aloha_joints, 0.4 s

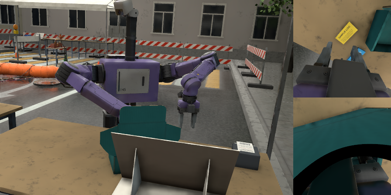R joints 105 32 54 97 -60 -71 86, 507 -145 812, 0 0 -100, -15 -99 0, 67. L joints 120 36 58 100 -42 -88 68, 510 155 952, 0 0 -100, -20 -98 0, 53. Torso joints 715. Base. Camera 1536 -476 1388, -90 36 -25, 36 93 6
[2.101, 0.637, 1.007, 1.740, -0.727, -1.543, 1.182, 0.56, 1.826, 0.560, 0.939, 1.686, -1.040, -1.247, 1.502, 0.71, 0.715, 0.000, 0.000, 0.000]

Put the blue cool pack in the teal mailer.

[2.112, 0.650, 1.027, 2.149, -0.898, -1.412, 1.310, 0.90, 2.032, 0.727, 0.956, 1.818, -0.880, -1.435, 1.493, 0.71, 0.715, 0.000, 0.000, 0.000]
